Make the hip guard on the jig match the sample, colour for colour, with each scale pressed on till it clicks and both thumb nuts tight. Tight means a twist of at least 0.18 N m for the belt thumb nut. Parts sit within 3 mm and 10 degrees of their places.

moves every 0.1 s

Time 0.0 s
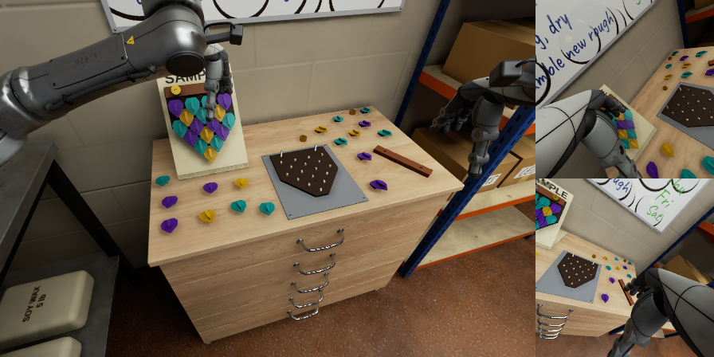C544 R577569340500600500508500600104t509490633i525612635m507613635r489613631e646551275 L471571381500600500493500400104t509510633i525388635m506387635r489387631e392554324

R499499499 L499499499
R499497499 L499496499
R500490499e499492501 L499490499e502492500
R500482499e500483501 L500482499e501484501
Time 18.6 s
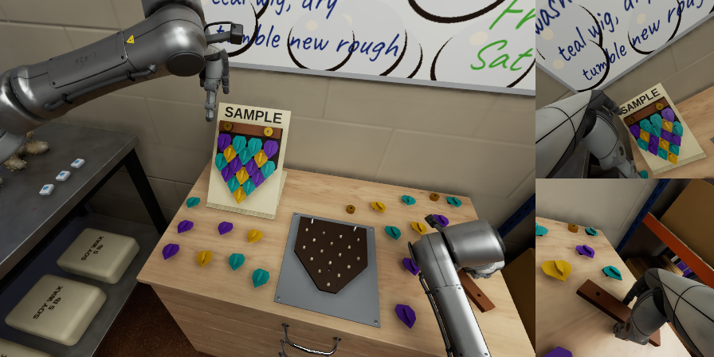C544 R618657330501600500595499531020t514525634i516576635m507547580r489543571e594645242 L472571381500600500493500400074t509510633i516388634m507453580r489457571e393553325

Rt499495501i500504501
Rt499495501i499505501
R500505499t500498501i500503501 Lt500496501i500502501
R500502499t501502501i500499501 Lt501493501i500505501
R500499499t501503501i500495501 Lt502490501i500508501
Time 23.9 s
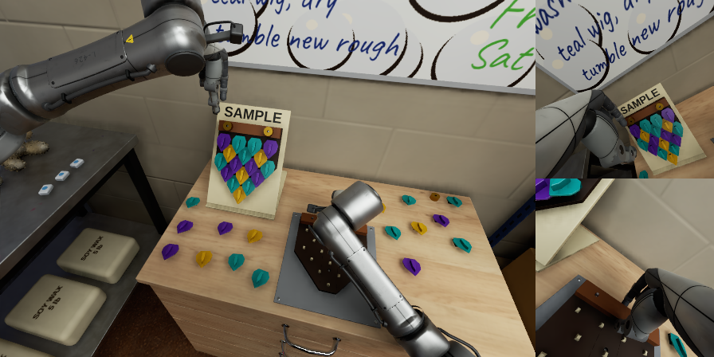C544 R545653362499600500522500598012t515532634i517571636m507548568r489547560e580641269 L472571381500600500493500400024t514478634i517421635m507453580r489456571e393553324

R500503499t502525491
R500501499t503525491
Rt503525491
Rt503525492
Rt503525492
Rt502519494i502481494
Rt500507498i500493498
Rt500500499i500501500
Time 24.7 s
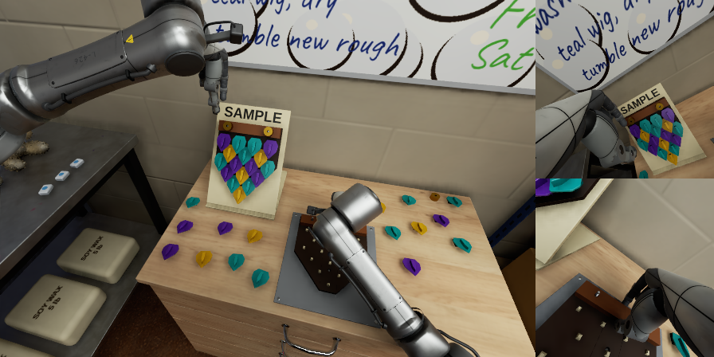C544 R545654362499600500522500598013t515531634i517572636m507548568r489547560e580642268 L472571381500600500493500400024t514478634i517421635m507453580r489456571e393553324

R501498499t500499500
R501497499i501500500
R500491499t500499500i501500500e503497506
R501484499500499500500t500498500i501503500
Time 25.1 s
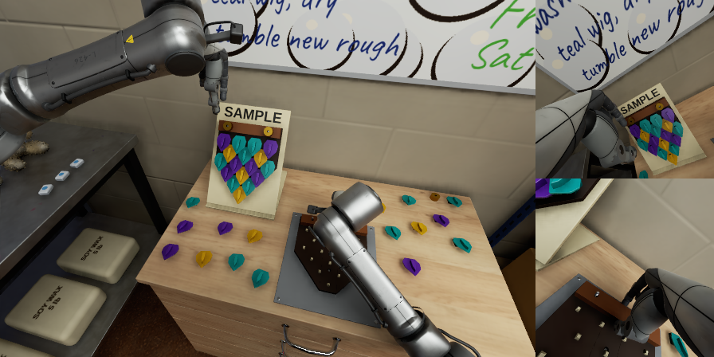C544 R545652362499600501522500598016t515529634i518574636m507548568r489547560e581641269 L472571381500600500493500400024t514478634i517421635m507453580r489456571e393553324

R510476502501495498500t499493500i500507500m500499504r500499503
R517472505502492496500i499505500m500499506r500499505
R513480504501494497500m500500506r500499506
Ri499500500m500500507r500499506
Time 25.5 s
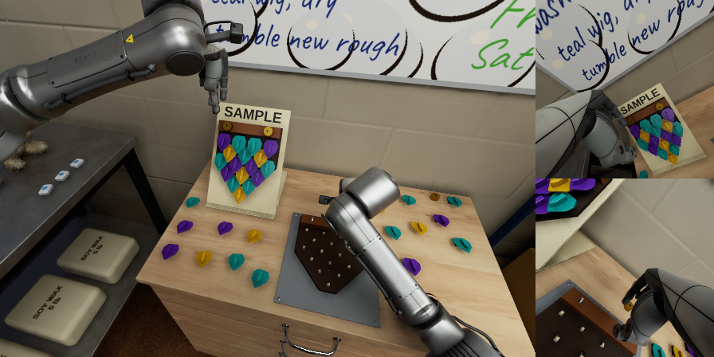C544 R550643364503600502514497599024t514523634i517579636m507547573r489546565e586637274 L472571381500600500493500400024t514478634i517421635m507453580r489456571e393553324

Rm500500506r500499505
Rm500499505r500498504
Re505498501
Rr500499502e522489506
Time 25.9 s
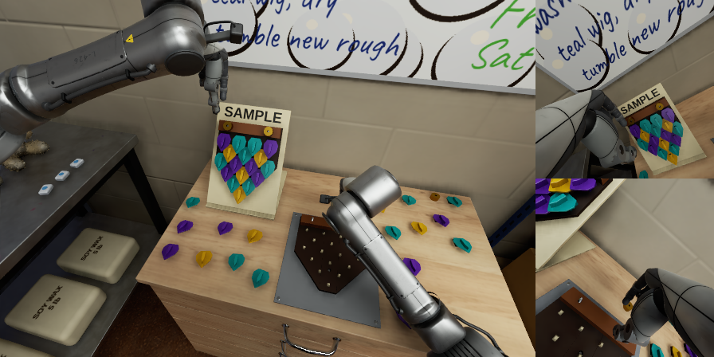C544 R550643364503600502514497599025t514522634i517579636m507547579r489544570e587637274 L472571381500600500493500400024t514478634i517421635m507453580r489456571e393553324

Rr500500501e539478511
Re544471514
R501499499500500501500e543467515
Re540463516
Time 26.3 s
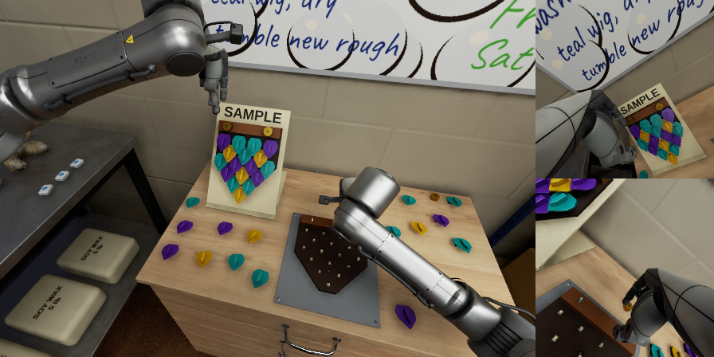C544 R550643364504600503514497599025t514522634i517579636m507547580r489543571e604626280 L472571381500600500493500400024t514478634i517421635m507453580r489456571e392553324

Re536460517
Re532458518
R501499499e526460517
Re515476510
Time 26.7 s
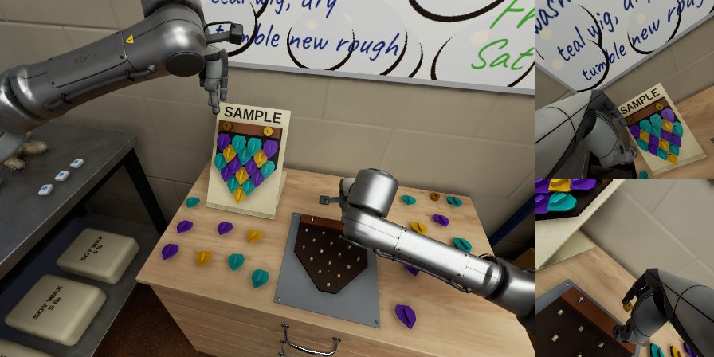C544 R550643364503600503514497599025t514522634i517579636m507547580r489543571e617608287 L472571381500600500493500400024t514478634i517421635m507453580r489456571e393553324

hold
hold
hold
hold
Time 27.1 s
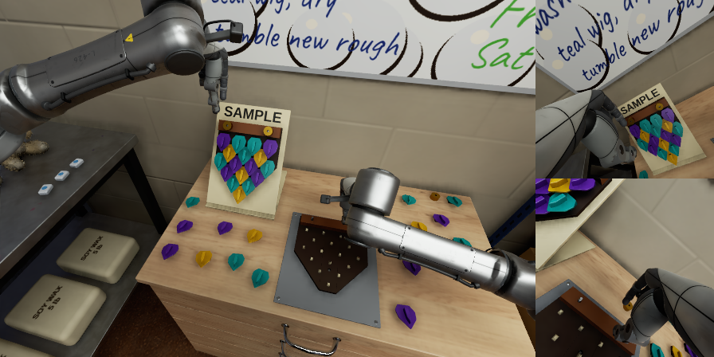C544 R550642364503600502513497599025t514522634i517579636m507547580r489543571e619606288 L472570381500600500493500400024t514478634i517421635m507453580r489456571e393553324

Li500499500
Lt499506502i499491502
Lt497518502i499483502
Lt496527500i500473500
Lt497523498i501476497
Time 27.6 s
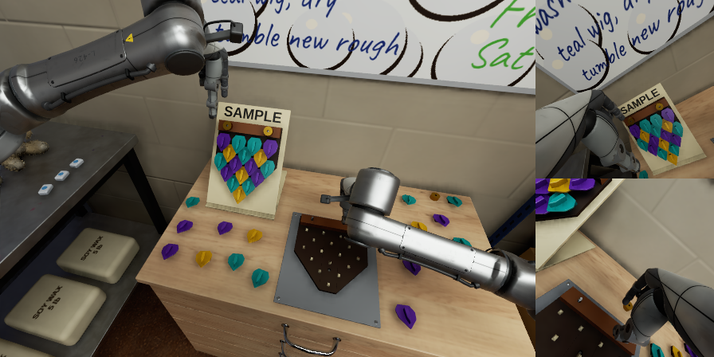C544 R550642364503600502513497599025t514522634i517579636m507547580r489543571e619606288 L472571381500600500493500400058t510499636i516398637m507453580r489456571e393553324

Lt498516497
hold
hold
hold
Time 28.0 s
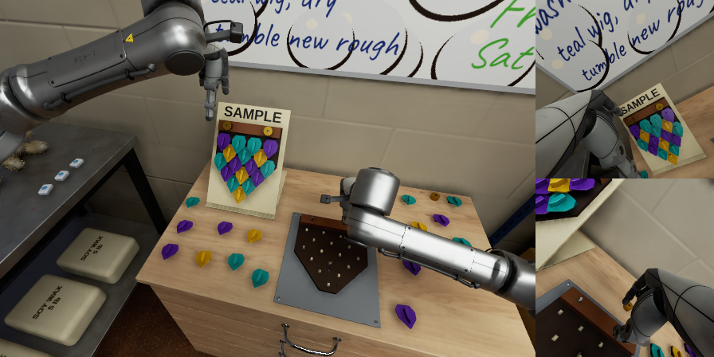C544 R550642364503600502513497599025t514522634i517579636m507547580r489543571e619606288 L472571381500600500493500400071t509510633i517392636m507453580r489456571e393553324

R506499501501497499500 Lt500497501i499500500
R514498503502493497500 Lt501494501i500504500
R527499507503487495500 Lt502491501i500507500
R537499511505481493500 Lt502490500i500509500
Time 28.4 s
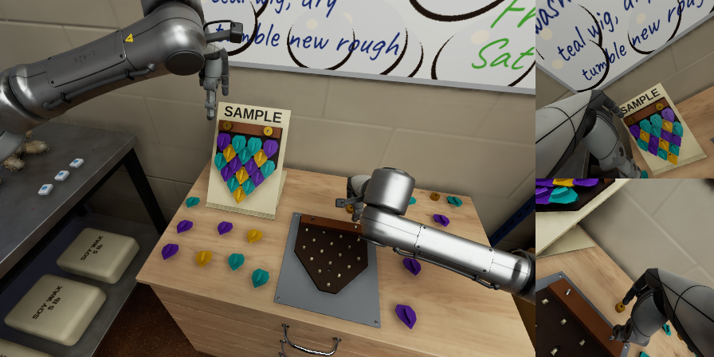C544 R559642367508599507498493600025t514522634i517579636m507547580r489544571e624602285 L472571381500600500493500400060t510502634i517398636m507453580r489456571e393553324

R546499514506477491500e533470480 Lt502491500i500509499
R551500515506475491500e533466478 Lt502491498i500510495
R552500516506474491500e529467479 Lt502491495i500510492
R552500515507474491500e524467482 Lt503490492i500509490
